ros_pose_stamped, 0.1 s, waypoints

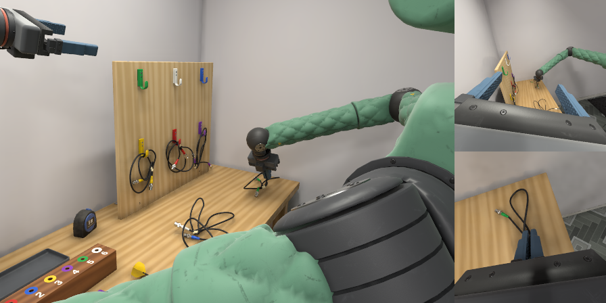R 783 -508 68, 17 -55 -82, -96 -30 0, 4. L 709 243 538, 18 -98 -7, -94 -15 -31, 110. Base. Camera -21 514 522, 69 -67 -27, -69 -72 5
right_pose: {position: {x: 0.7835, y: -0.5080, z: 0.0683}, orientation: {x: 0.767, y: -0.567, z: 0.242, w: 0.177}}
right_gripper: {position: 0.0045}
left_pose: {position: {x: 0.7093, y: 0.2426, z: 0.5375}, orientation: {x: 0.481, y: -0.552, z: 0.586, w: 0.347}}
left_gripper: {position: 0.1100}
base: {forward: 0.0000, left: 0.0000, turn_left: 0.000}

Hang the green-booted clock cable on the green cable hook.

right_pose: {position: {x: 0.7838, y: -0.5052, z: 0.0914}, orientation: {x: 0.784, y: -0.544, z: 0.245, w: 0.171}}
right_gripper: {position: 0.0000}
left_pose: {position: {x: 0.7086, y: 0.2425, z: 0.5379}, orientation: {x: 0.480, y: -0.552, z: 0.587, w: 0.347}}
base: {forward: 0.0004, left: -0.0001, turn_left: 0.000}
